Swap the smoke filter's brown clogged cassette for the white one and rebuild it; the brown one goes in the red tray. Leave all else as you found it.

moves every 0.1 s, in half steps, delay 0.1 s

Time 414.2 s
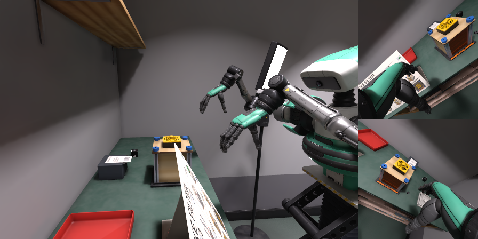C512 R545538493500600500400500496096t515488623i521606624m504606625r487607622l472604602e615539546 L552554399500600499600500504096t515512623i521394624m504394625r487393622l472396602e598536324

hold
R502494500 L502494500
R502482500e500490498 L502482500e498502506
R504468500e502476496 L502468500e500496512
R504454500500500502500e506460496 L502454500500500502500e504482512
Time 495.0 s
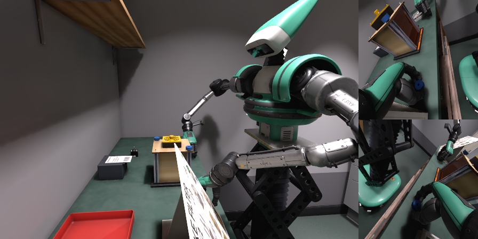C512 R517608516500600500517500402031t515522625i523570626m506567624r490543556l478541551e565513580 L528609403500600500558499418027t514475624i523434624m506432625r490457555l478458550e597524334

R498468500500502500500t500501500i500501500r500499501l500499501 L500468498500502500500
R498442500500508500500i500499500m500501501r500500503l501497503 L500446498500510500500t501500500i500499500r500502504l500502503
R500422500500514500500t500502500i500499500m500502501r500499505l500499504 L500430502500522500500t500499500i500498501m500499501l500501503
R500404500500518500500r500497505l501499503 L498418502500530500500r500502507l501502506
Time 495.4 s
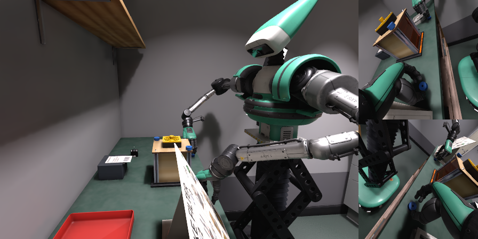C512 R517597516500600500512500401030t515523625i523569626m506568625r490543559l478539553e571510583 L528599403500600499551499414030t515477624i524433625m506432625r490459558l478459553e598520332

R498396500502520500500r500498505l501500505 L500414504502534500500t500499500i500498501l501501503
R496394500502522500500m501501500r500499505 L497418508502538500500i500499500m501500500r500500502
R492396495500524500500l500500503 L495424514500538500500r500500502l500500502
R483398485500528500500l500500502 L490430519500538498500r500500502e465506505
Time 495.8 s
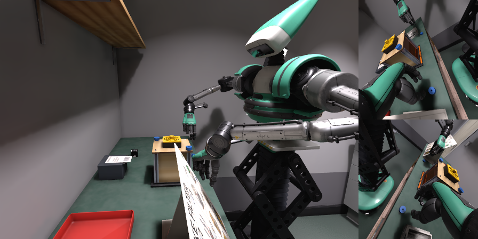C512 R517575516499600500496500400030t515524625i523569626m506569625r490540565l479539558e581507586 L527582404499600500527500404030t515476624i524431625m506431625r490459563l478460556e596517332

R470406473500530498500r500500501 L490436523500538498500e459516509
R451424458500530498500 L485442529500538498500r500500502l500500502e449524514
R437442442500530500500 L485448535500538498500e440530519
R428466432502528500500e418484477 L480452540500538500500l501500501
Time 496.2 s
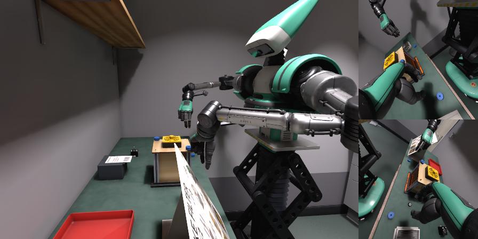C512 R508558508500600500475500403030t515524625i523569626m507569625r490540566l479539559e575505585 L525569410500600500500500400030t515476624i524431625m507431625r490459566l478460559e586521335

R424484427502526500500e412482468 L480460544500536500500
R422494427500524502500e409480458 L478464550500536500500l501501500
R422500427500524502500e414484452 L477472554500538498500
R422502427500524502500e416484445 L475476562500538500500
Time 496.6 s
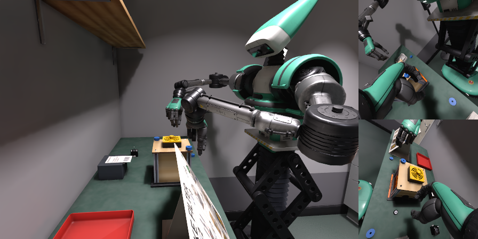C512 R492555492501600500458501409030t515524625i523569626m507569625r490540566l479539559e556501576 L520562420500600500473500404030t515476624i524431625m507431625r490460566l479461559e570527343

R422502425500524502500 L472482566500536500500
R422502427500524504500 L470488572500536500500
R428504432500522504500 L470494572500534500500
R446512449500518502500 L475496560500528502500
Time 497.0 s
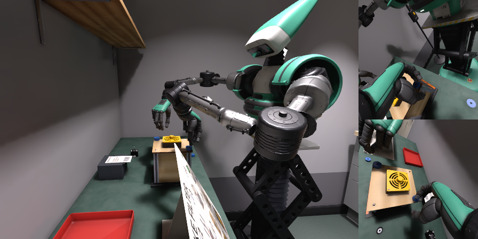C512 R476555477501600500444500417030t515524625i523569626m507569625r490540566l479539559e541499563 L514559435500600500449500414030t515476624i524431625m507431625r490460566l479461559e553529358

R469520469500514502500 L482498545500520502500
R487516489 L492498523500510502500
L499498508500504500500
hold
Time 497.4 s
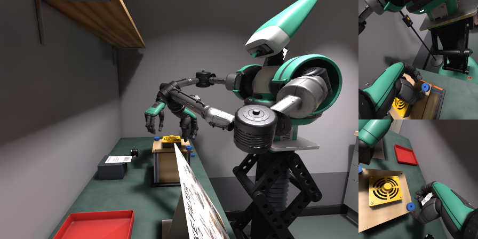C512 R472558473500600500439500421030t515524625i523569626m507569625r490540566l479539559e537499558 L511559441500600500441500419030t515476624i524431625m507431625r490460566l479461559e548529364

hold
hold
hold
R500500500
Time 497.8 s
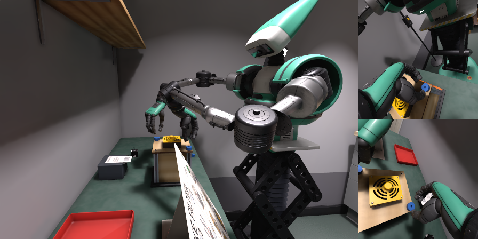C512 R472558473500600500439500421030t515524625i523569626m507569625r490540566l479539559e537499559 L511559441500600500441500419030t515476624i524431625m507431625r490460566l479461559e548529364

L500500502
hold
L500500502
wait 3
R500502500t500506500i500494500m500495500 L500502500t500494500i500505500m500506500
Rt500511500i500489500m500489500 L500504500t500489500i500511500m500511500
